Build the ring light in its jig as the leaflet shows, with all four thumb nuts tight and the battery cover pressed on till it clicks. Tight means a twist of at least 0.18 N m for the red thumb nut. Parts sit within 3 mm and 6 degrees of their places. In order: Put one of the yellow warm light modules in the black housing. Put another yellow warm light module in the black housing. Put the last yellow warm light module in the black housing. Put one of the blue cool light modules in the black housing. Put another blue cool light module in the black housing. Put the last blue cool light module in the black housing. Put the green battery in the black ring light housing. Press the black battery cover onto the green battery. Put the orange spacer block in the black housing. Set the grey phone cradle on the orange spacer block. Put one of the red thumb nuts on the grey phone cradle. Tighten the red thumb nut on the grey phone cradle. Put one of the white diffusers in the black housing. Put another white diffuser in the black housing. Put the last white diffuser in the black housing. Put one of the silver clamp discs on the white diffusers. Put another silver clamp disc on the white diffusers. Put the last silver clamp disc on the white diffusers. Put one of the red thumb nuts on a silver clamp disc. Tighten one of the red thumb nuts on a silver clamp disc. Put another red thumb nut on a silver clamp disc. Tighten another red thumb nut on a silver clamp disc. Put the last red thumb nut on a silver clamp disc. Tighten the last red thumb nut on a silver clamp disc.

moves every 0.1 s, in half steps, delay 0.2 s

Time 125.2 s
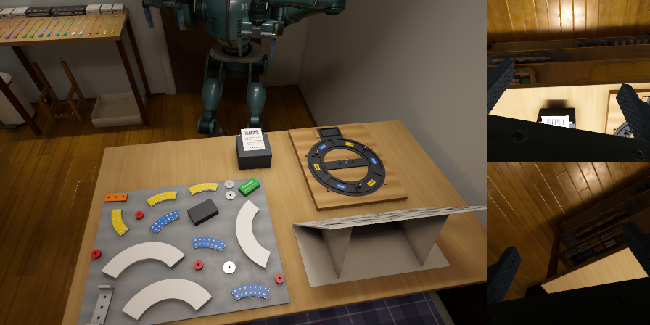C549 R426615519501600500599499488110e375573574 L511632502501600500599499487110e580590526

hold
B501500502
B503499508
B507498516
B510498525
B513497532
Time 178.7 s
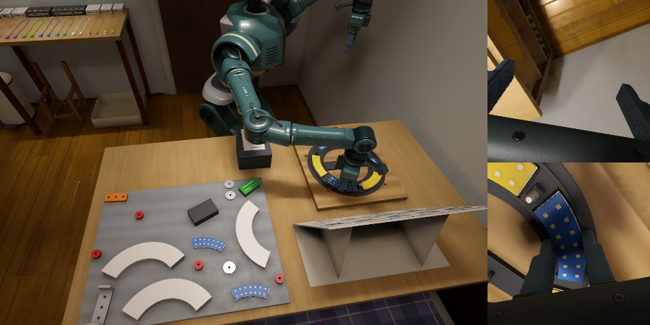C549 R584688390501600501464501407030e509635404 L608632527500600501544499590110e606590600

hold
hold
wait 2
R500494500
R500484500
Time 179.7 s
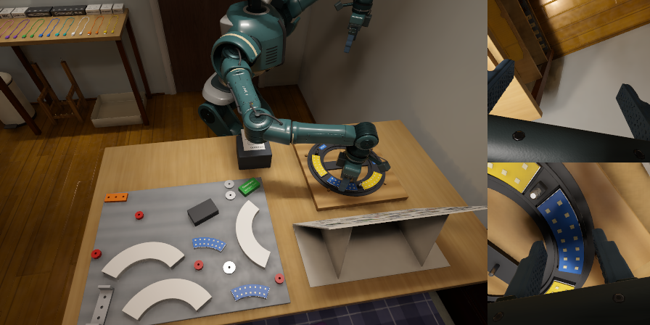C549 R584683390501600501464501407050e510634403 L608632527500600501544499590110e606590600

R469482485499498502500
R442494471499496502500
R418500458500494500500
R399502451500492500500
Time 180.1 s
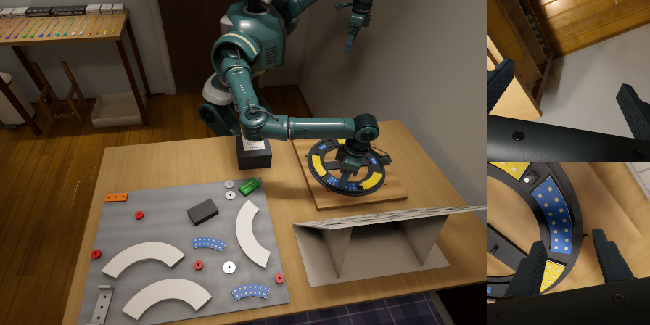C549 R579676387501600500465500406050e507631402 L608632527500600501544499590110e606590600

R391500448502492501500
R387500446502492501500
R388500445500492500500
R390500446500492500500
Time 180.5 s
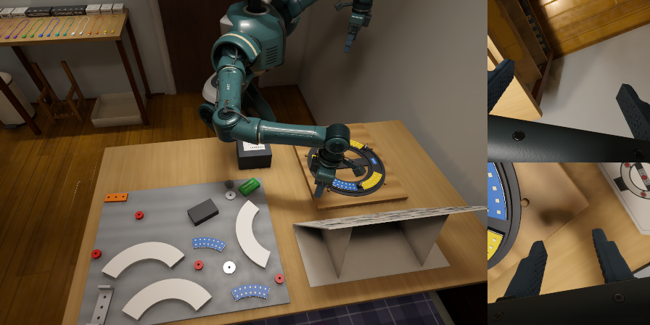C549 R557676376501600500470500405050e488630400 L608632527500600501544499590110e606590600

R387500446499492502500
R387500446499492502500
R387498446500492500500
R387498444500492500500
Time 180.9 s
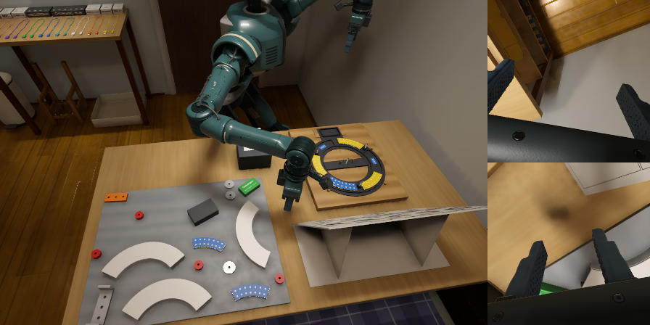C549 R532676364501600499476499403050e469627403 L608632527500600501544499590110e606590600

R387500446500492500500
R389500447500492500500
R388500445500492500500
R388500445502492501500
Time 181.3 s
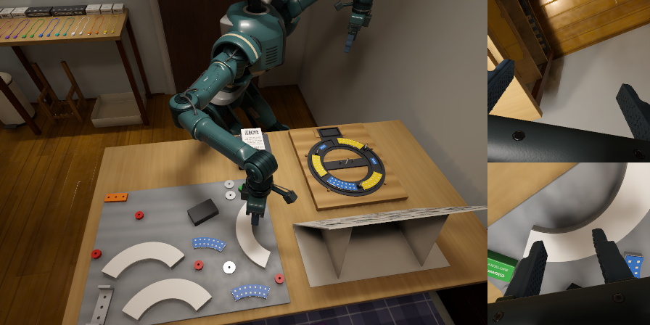C549 R507676351501600499482499402050e457624407 L608632527500600501544499590110e606590600

R399498451499492502500
R417500460
R438502471500498500500
R467506484
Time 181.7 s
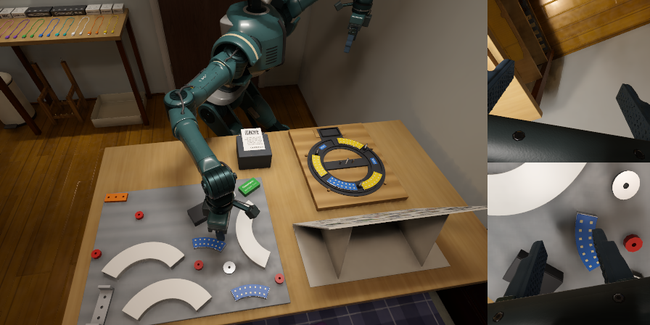C549 R484675339501600499488499401050e453623409 L608632527500600501544499590110e606590600

R488508493
R497504498499500502500
hold
hold
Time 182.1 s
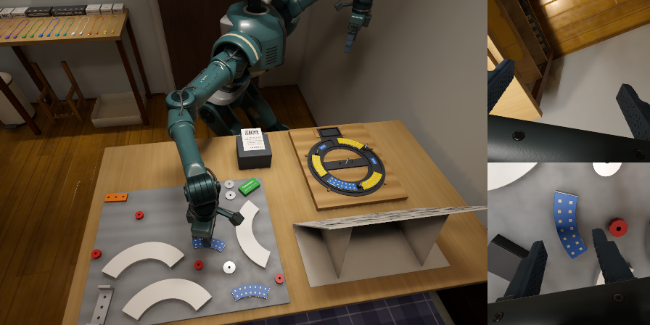C549 R477677336501600499489500401050e454623409 L608632527500600501544499590110e606590600

R500504500500500500494
R500510500
R496522502
R491534506
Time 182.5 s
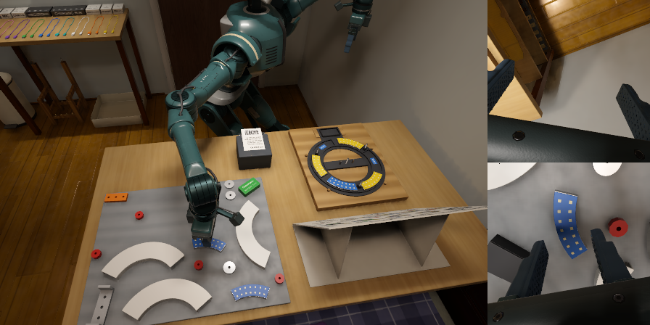C549 R477677336501600499489499401044e454623409 L608632527500600501544499590110e606590600

R491540506e489504503
R495542504e496506502
R499538502e499504497
R499536502e504504498
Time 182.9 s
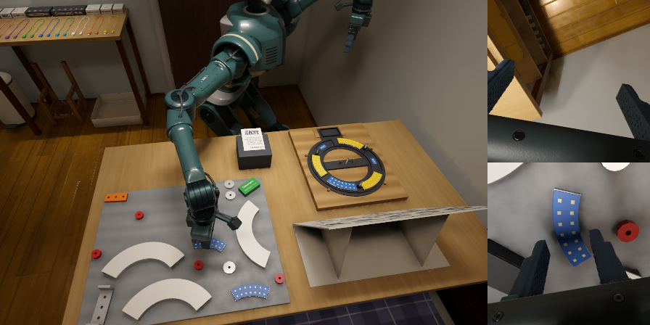C549 R475685337501600499489499401044e453623409 L608632527500600501544499590110e606590600

R500524500
R500514500
hold
hold
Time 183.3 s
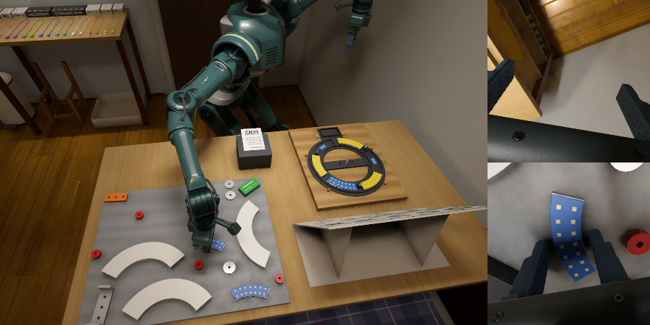C549 R475692337501600499489499401044e453624409 L608632527500600501544499590110e606590600

hold
R500500500500500500460
R500500500500500500460
R500500500500500500461
hold
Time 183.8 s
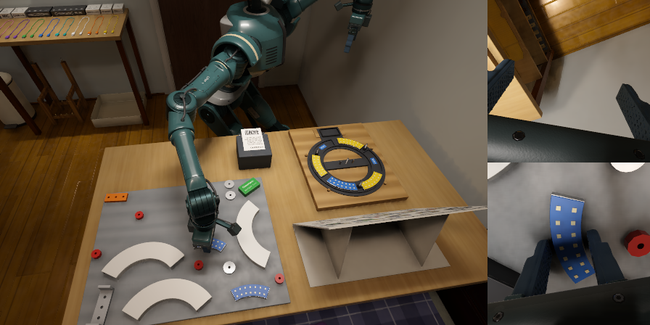C549 R475692337501600499489499401035e453624409 L608632527500600501544499590110e606590600

hold
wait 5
R500496500
R500488500
R502468501
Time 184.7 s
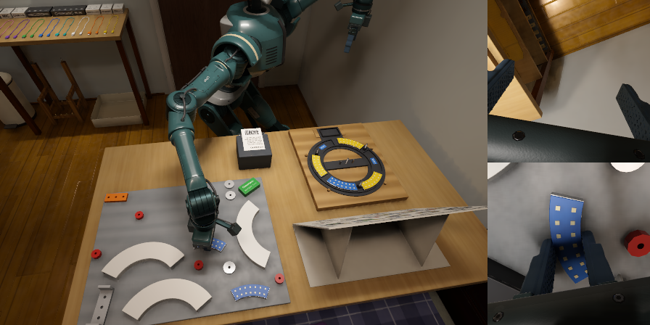C549 R475692337501600499489499401029e453624409 L608632527500600501544499590110e606590600

R502440504
R513430513500498500500
R529434530500494500500
R552454549501488498500
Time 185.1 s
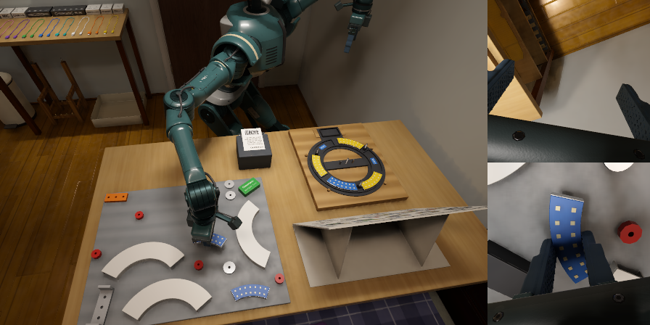C549 R476682338501600499489499401029e452623410 L608632527500600501544499590110e606590600

R569478567503484499500
R583492578502480501500e480500513
R591498585501478498500
R592500588501478498500
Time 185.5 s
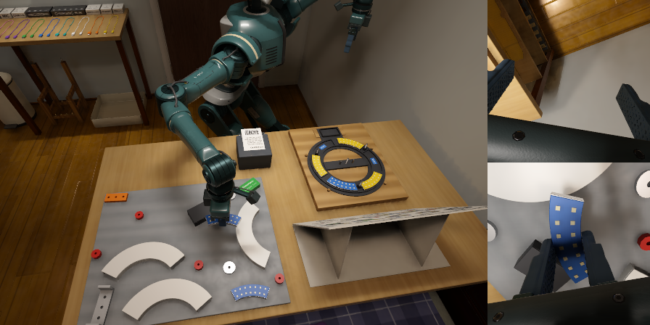C549 R488674350501600499499499400029e447621413 L608632527500600501544499590110e606590600

R590502587503480499500
R594502587503480499500
R594502587503478499500
R590502587502478501500
